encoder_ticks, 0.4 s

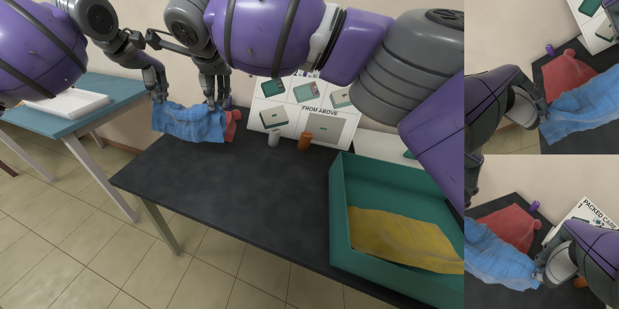R joints 134 6 -87 74 64 -91 79, 622 49 235, 1 0 -100, 98 -22 1, 0, tips 16 32 124, 23 45 124, 4 46 125, -12 47 122. L joints 119 42 -64 80 69 -79 22, 659 208 234, 0 0 -100, -98 22 0, 0, tips 16 -40 123, 21 -55 125, 4 -55 124, -12 -51 122. Torso joints 357. Base. Head 0 42. Camera 190 0 442, 74 0 -67, 0 -100 0
3568,2119,1059,2887,2771,1017,2942,0,16,32,124,23,45,124,4,46,125,-12,47,122,3398,2523,1316,2959,2833,1153,2301,0,16,-40,123,21,-55,125,4,-55,124,-12,-51,122,357,0,0,2048,2049,2530

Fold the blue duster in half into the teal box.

3536,2311,1101,2949,2802,1138,2670,0,17,50,118,20,37,120,4,42,123,-12,48,122,3439,2391,1249,3016,2713,1047,2636,0,17,-53,117,21,-46,122,4,-53,123,-12,-52,122,355,0,0,2048,2049,2528
